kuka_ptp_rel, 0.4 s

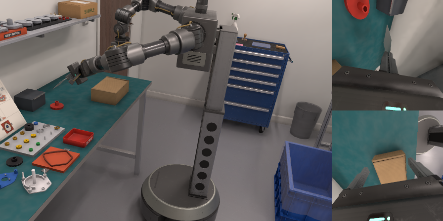R joints 103 16 -114 98 -68 10 86, 522 -129 194, 0 0 -100, -100 6 0, 110. L joints 76 43 -103 89 -6 -18 12, 715 212 169, 74 -44 -50, 54 -5 84, 0. Torso joints 850. Base. Camera 21 1706 791, 8 -90 -44, -98 -14 11

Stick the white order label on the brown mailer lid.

R: PTP_REL {A1 0.02, A2 -0.03, A3 -0.01, A4 -0.12, A5 -0.01, A6 0.09, A7 -0.08}
L: PTP_REL {A1 -1.11, A2 -2.23, A3 -1.49, A4 14.59, A5 1.36, A6 -17.04, A7 1.40}
L: GRIP(4.3)
